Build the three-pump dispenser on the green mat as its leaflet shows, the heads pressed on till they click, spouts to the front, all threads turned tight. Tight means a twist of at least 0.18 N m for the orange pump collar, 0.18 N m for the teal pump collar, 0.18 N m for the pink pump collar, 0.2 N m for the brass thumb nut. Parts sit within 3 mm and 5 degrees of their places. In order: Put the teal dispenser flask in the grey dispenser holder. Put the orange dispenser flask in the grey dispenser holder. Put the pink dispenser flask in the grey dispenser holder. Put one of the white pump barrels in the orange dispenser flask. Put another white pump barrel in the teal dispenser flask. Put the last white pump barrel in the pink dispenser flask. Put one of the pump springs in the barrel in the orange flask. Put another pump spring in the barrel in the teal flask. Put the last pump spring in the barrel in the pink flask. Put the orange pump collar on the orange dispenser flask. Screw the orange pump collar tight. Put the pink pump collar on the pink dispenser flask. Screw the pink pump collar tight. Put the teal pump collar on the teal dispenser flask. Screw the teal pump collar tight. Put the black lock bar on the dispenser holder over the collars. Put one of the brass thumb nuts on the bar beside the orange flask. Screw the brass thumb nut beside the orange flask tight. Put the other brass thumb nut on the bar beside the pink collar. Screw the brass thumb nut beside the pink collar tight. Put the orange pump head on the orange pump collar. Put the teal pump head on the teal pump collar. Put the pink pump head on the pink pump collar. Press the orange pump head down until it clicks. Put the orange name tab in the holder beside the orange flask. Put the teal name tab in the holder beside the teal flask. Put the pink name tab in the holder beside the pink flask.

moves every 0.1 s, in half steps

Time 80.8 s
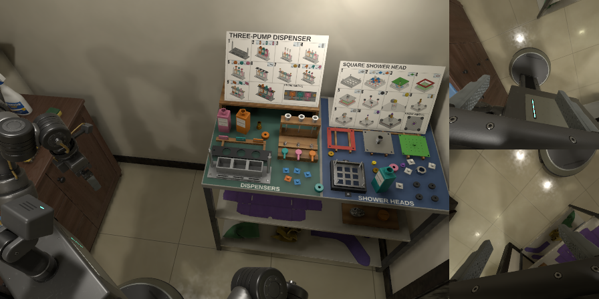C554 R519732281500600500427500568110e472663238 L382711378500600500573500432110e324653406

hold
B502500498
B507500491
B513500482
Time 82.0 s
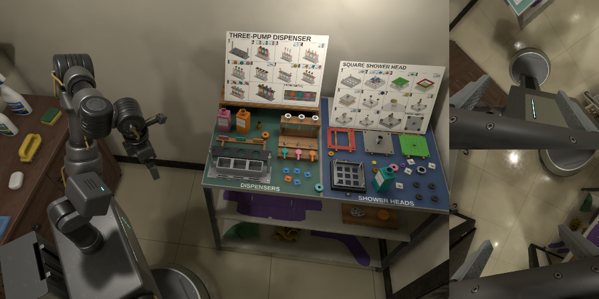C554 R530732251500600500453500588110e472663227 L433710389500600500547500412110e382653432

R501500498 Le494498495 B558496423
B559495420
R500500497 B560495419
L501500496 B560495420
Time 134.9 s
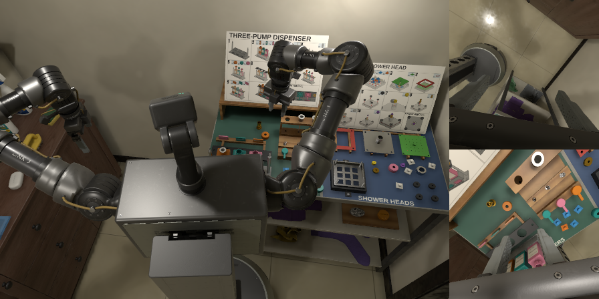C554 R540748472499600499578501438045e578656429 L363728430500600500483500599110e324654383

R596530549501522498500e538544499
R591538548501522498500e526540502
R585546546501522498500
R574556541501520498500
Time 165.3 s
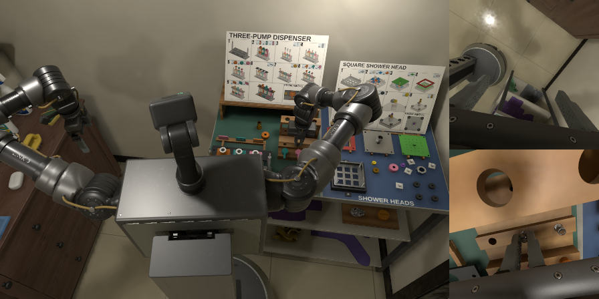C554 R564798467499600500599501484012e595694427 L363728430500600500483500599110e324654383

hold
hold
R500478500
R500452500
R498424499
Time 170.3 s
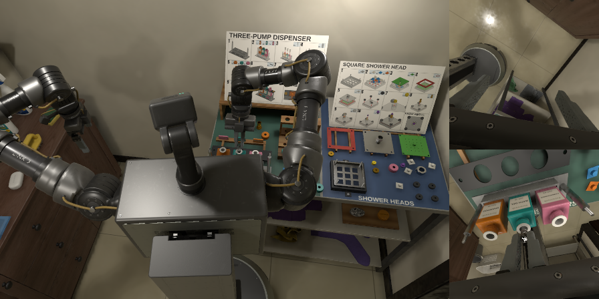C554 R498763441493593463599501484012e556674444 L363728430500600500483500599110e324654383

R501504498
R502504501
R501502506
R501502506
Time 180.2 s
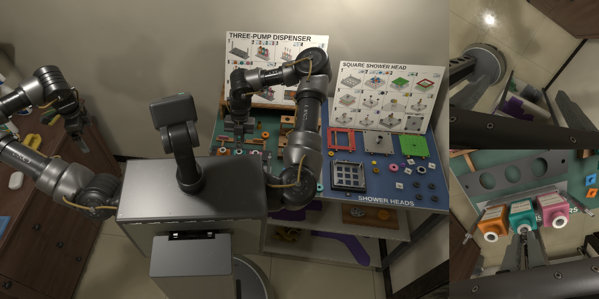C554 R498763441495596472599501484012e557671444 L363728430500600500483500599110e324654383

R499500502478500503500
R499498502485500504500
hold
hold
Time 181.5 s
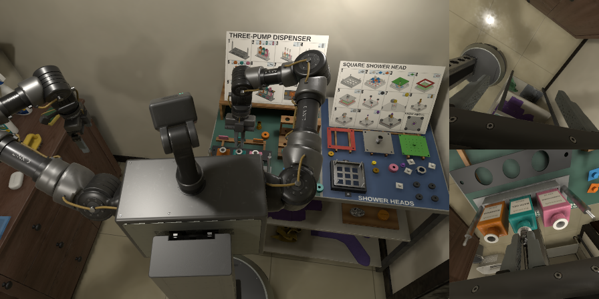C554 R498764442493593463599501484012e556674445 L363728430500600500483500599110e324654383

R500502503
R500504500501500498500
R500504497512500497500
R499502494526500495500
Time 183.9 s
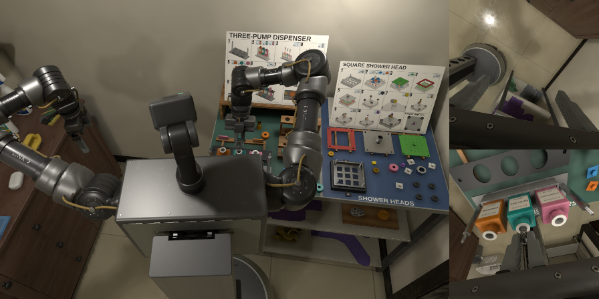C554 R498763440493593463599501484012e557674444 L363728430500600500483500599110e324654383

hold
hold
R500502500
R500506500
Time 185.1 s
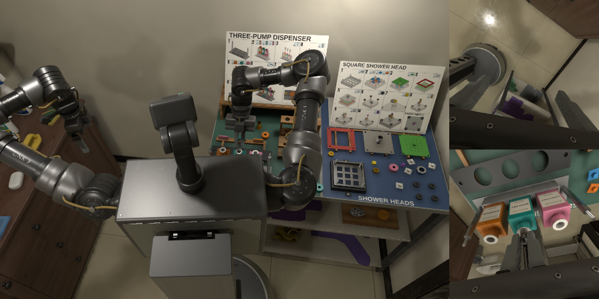C554 R499764442493593463599501484012e556674445 L363728430500600500483500599110e324654383

R500502497514500498500
R499502494525500496500
R499502492532500494500
R499502492535500494500
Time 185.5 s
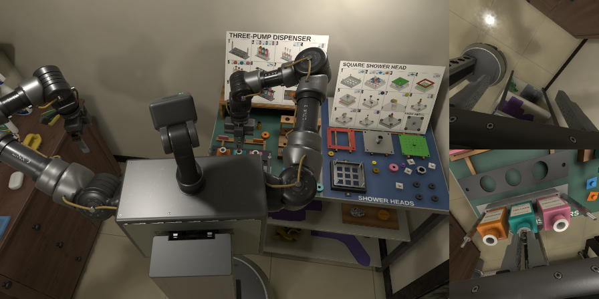C554 R498765441497598482599500484012e556671444 L363728430500600500483500599110e324654383

R500504493534500495500
R499504494531500496500
R501502496520500497500
hold
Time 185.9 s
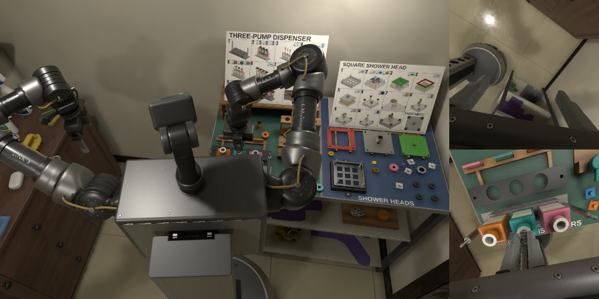C554 R498765439499600500599501484012e553668444 L362728430500600500483500599110e324654383

hold
hold
R500494500
R500486500
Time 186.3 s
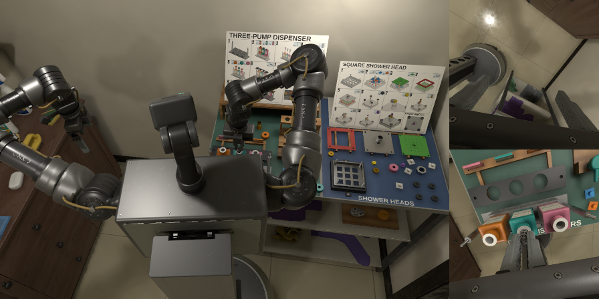C554 R498764440499600500599501484012e553668443 L363728430500600500483500599110e324654383

R500488500
hold
hold
hold
R500500500493500500500
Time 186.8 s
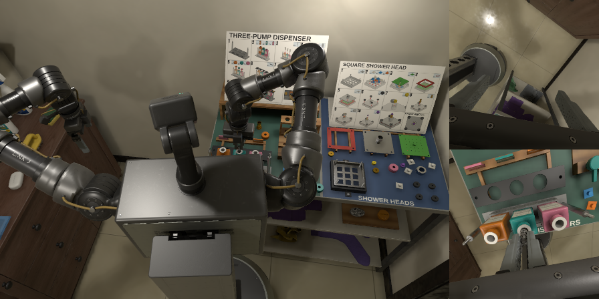C554 R498763440499600500599501484012e553667443 L363728430500600500483500599110e324654383

R500500500486500502500
R500502500479500504500
R502504501472500504500
R502502501468500506500
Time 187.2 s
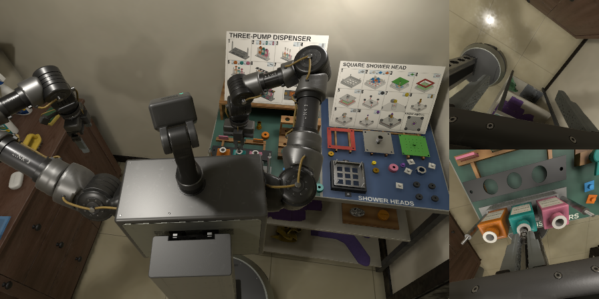C554 R498764440497599485599500484012e556670443 L363728430500600500483500599110e324654383

R500502503468500506500e505516504
R499502502468500506500
R500500500472500504500
R500500500478500503500
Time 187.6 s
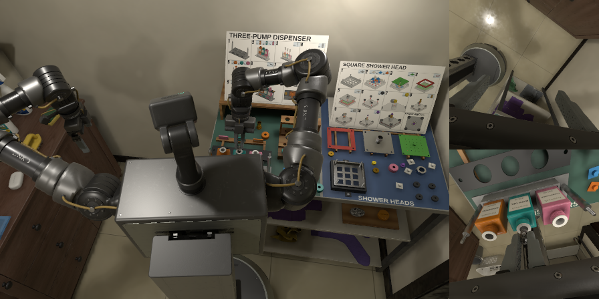C554 R498764440493592462599501484012e556673444 L363728430500600500483500599110e324654383

R500502500486500502500
R500504500492500501500
R501506498
R502504501
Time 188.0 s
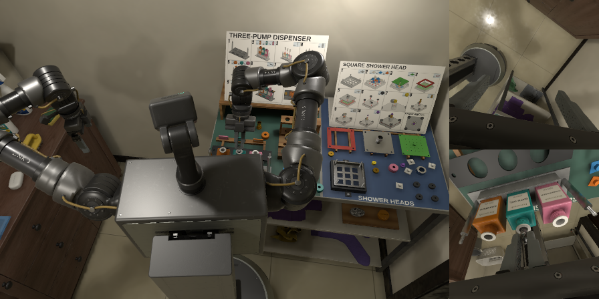C554 R498765440492589455599501484012e555675445 L363728430500600500483500599110e324654383

R500502503
R500502503
R500502503
R500502503
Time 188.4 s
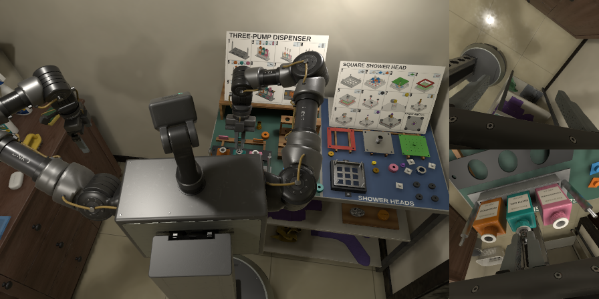C554 R498765441492589456599501484012e555676445 L363728430500600500483500599110e324654383

R500502503
hold
R501502498503500500500
R501502496515500496500
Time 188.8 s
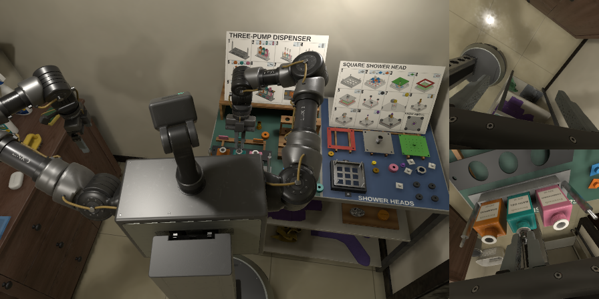C554 R498766441492590456599501484012e555676445 L363728430500600500483500599110e324654383

R499502494528500496500
R499500494534500495500
R499500494534500495500
R499502494534500495500
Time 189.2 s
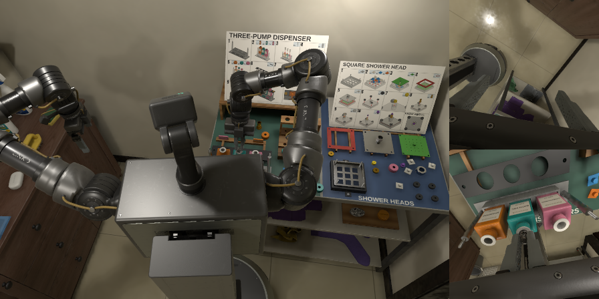C554 R498766440496597477599501484012e556672444 L363728430500600500483500599110e324654383

R498502496531500496500
R500500497520500497500
hold
hold
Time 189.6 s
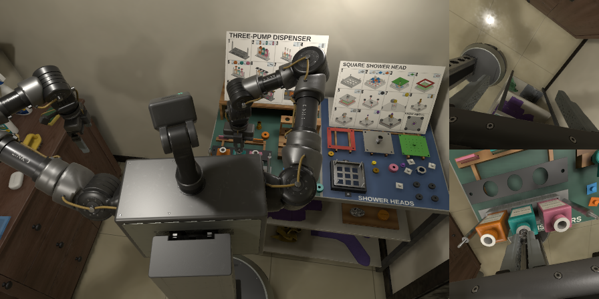C554 R498766439498600492599501484012e555670444 L363728430500600500483500599110e324654383

hold
hold
R500502500
R500506500
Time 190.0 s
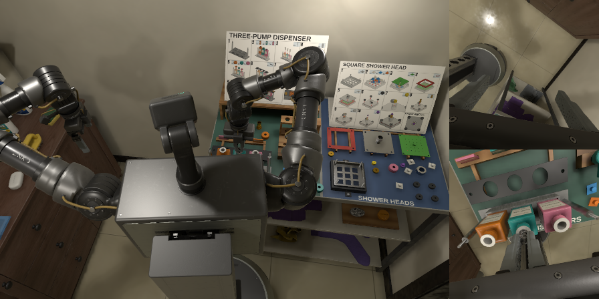C554 R498766439498600492599501484012e555670444 L363728430500600500483500599110e324654383

R500510500e494500501
R500512500
R500508500
R501504498
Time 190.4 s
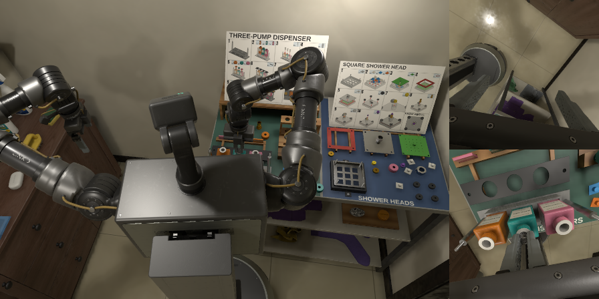C554 R498768439498600492599501484012e554671444 L363728430500600500483500599110e324654383

hold
hold
R500500500500500500510
hold
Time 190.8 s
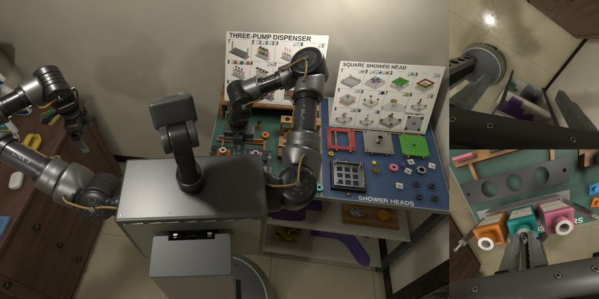C554 R498769439498600492599501484014e554671444 L363728430500600500483500599110e324654383

hold
hold
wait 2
R506478502
R515456504501500498509
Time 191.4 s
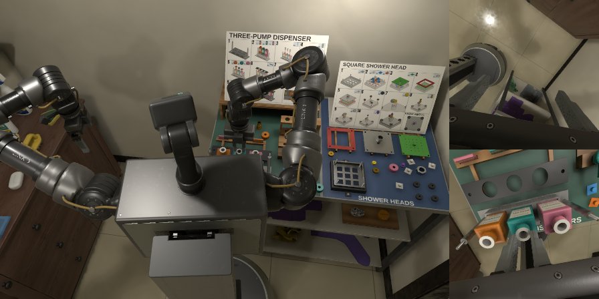C554 R499765440498600492599501484022e555670444 L363728430500600500483500599110e324654383

R537446510503500500500
R561450518
R585466526
R603484533503500500500
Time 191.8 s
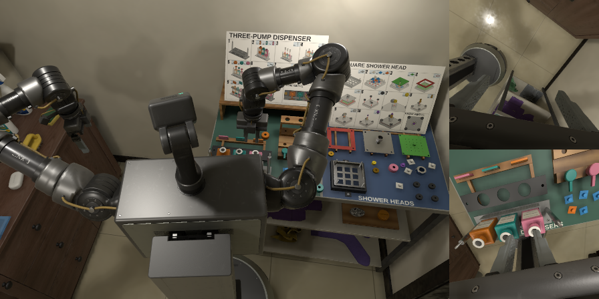C554 R513757444498600494599501484031e568663437 L362728430500600500483500599110e324654383

R608498536e587500458
R608508536e578506459
R606518535502500497500e570516463
R605524534504500498500e565524464
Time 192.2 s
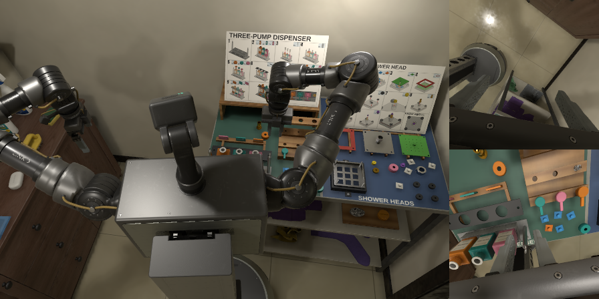C554 R537759452499600495599501485031e585665429 L363728430500600500483500599110e324654383

R603532533e562528464
R605536534503500500500e556530465
R600542533504500498500e547534470
R596548532e538534476
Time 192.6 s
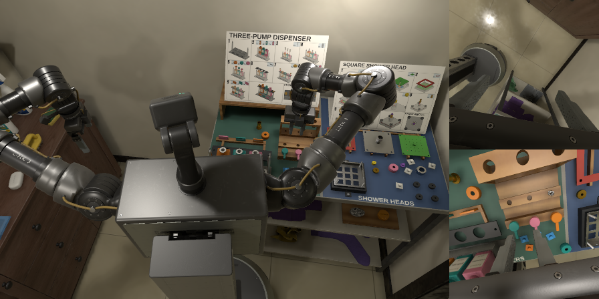C554 R559767459499600497599501485031e597672421 L363728430500600500483500599110e324654383

R590558530504500498500e534546481
R585566526e532558484
R570576523
R551582518503500500500e515564496
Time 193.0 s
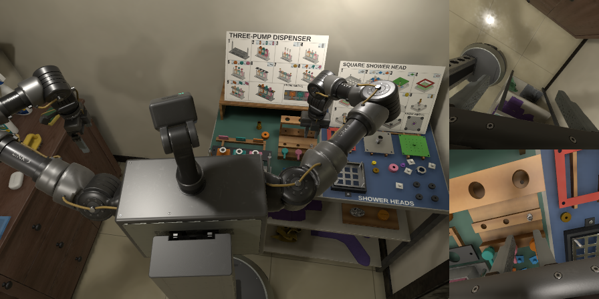C554 R576782464499600498599501485031e603683418 L363728430500600500483500599110e324654383

R527570510
R509552504503502500500
R499526502
hold
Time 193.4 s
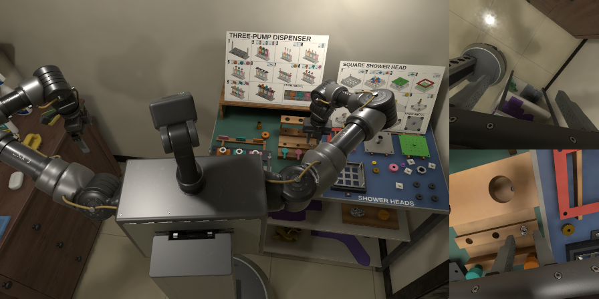C554 R578792465499600499599501484031e604691419 L363728430500600500483500599110e324654383

R497498500
hold
hold
hold
R500512500
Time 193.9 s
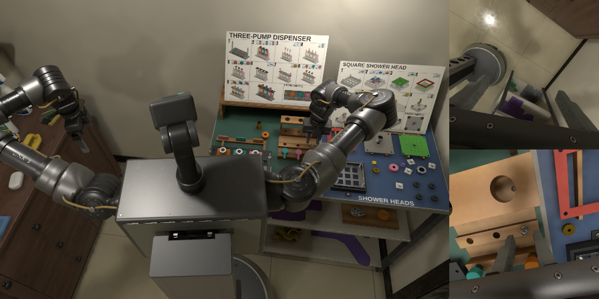C554 R578792465499600500599501484031e604691419 L363728430500600500483500599110e324654383

R500526500
R500530500
R500524500
R498514499
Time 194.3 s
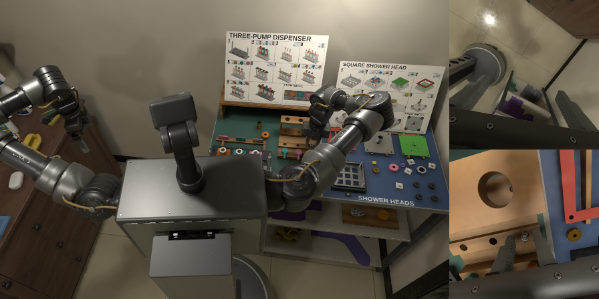C554 R578798465499600500599501484031e603695420 L363728430500600500483500599110e324654383

hold
hold
R500498500500500500479
hold
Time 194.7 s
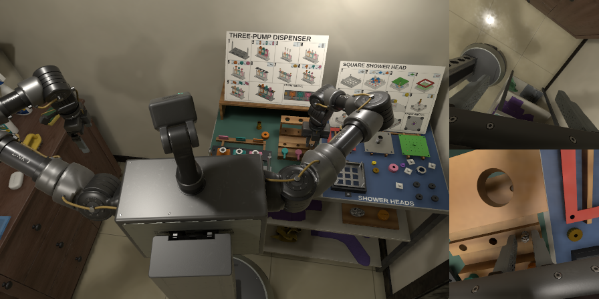C554 R578798465499600500599501484018e603695420 L363728430500600500483500599110e324654383

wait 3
R500500500500500500497
hold
hold
R500478500
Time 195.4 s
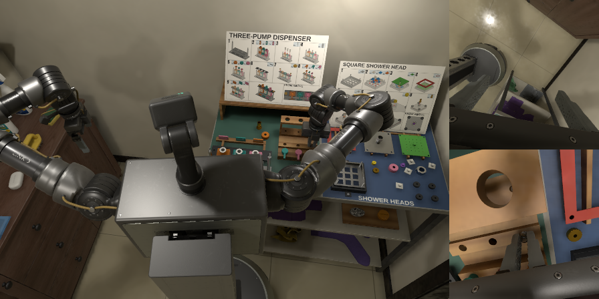C554 R578798465499600500599501484012e603695420 L363728430500600500483500599110e324654383

R500452500
R498424499
R494406495
R479400492e506444485
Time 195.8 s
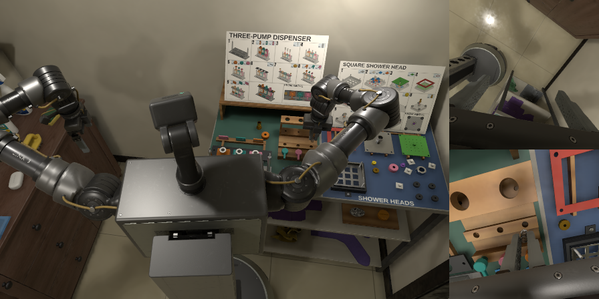C554 R578783465499600500599501484012e605687417 L363728430500600500483500599110e324654383

R459406482e495442494
R440414473e492450497
R427426468e481448506
R416436465e474444511
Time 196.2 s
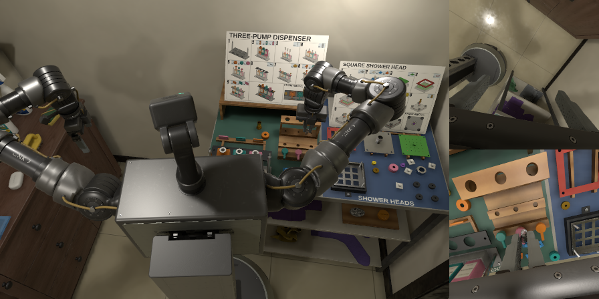C554 R566764459499600500599501484012e604676416 L363728430500600500483500599110e324654383

R410446460e467450518
R407454458e460456523
R403462460e447448528
R401470458e440450530
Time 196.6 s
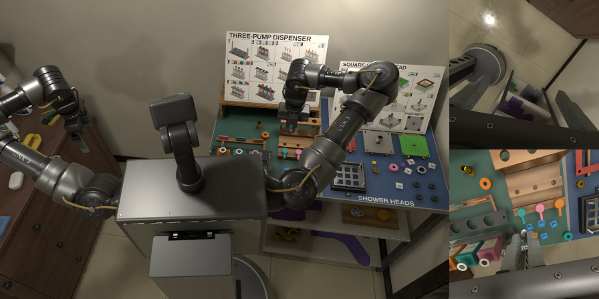C554 R546753451500600500599500484012e595664420 L363728430500600500483500599110e324654383

R399478454e436462535
R396490455e429474542
R400506457
R413526462
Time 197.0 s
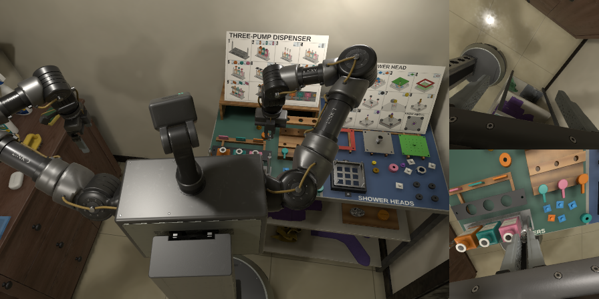C554 R527751443500600500599500484012e580658429 L363728430500600500483500599110e324654383

R430542470
R457548480
R480542490
R495526496
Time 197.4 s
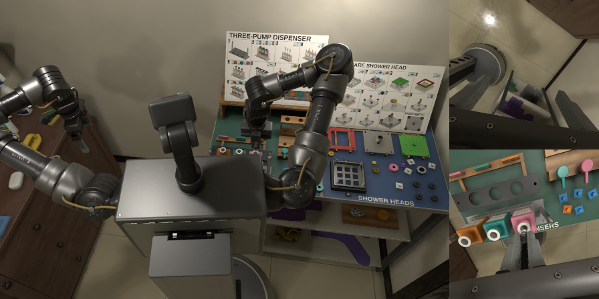C554 R514760437500600500599500484012e570664437 L362728430500600500483500599110e324654383

hold
R500500500
hold
hold
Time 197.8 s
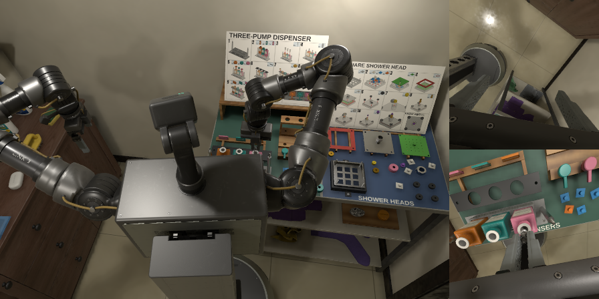C554 R514761437499600500599501484012e569665437 L363728430500600500483500599110e324654383

hold
R500502500
R500506500
R500508500
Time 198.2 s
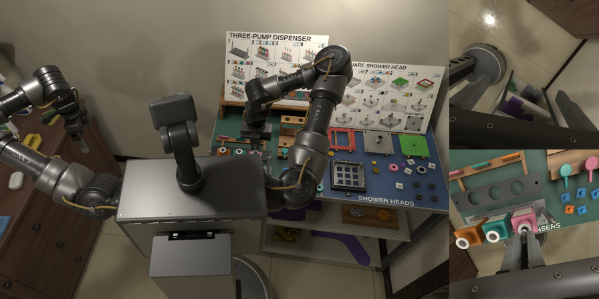C554 R514762437499600500599501484012e569665438 L363728430500600500483500599110e324654383

R500506500
hold
R501502498
hold
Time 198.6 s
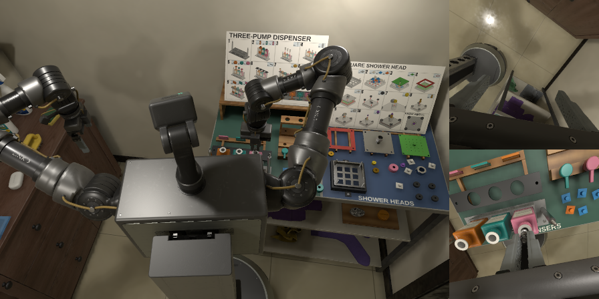C554 R514763437499600500599501484012e569666438 L363728430500600500483500599110e324654383

hold
hold
R503502500
R503504500
R501506498
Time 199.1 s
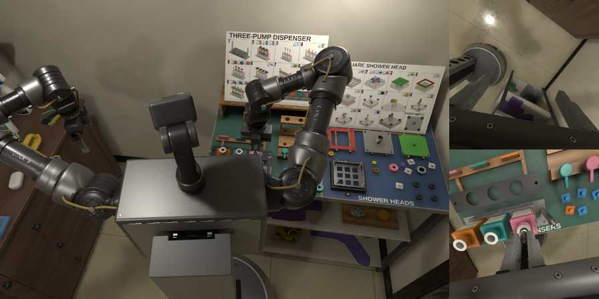C554 R514763437499600500599501484012e570667438 L363728430500600500483500599110e324654383

R500506500
R500506500
hold
hold
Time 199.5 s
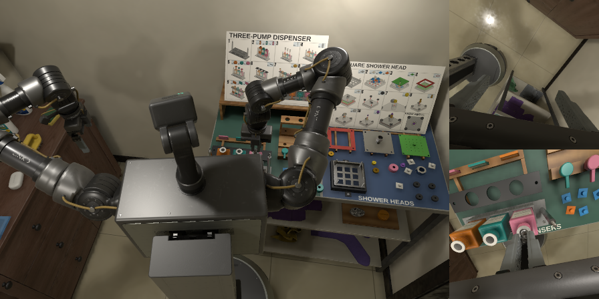C554 R514765437499600500599501484012e569668438 L363728430500600500483500599110e324654383

hold
R500508500
R500516500
R500520500
R500518500
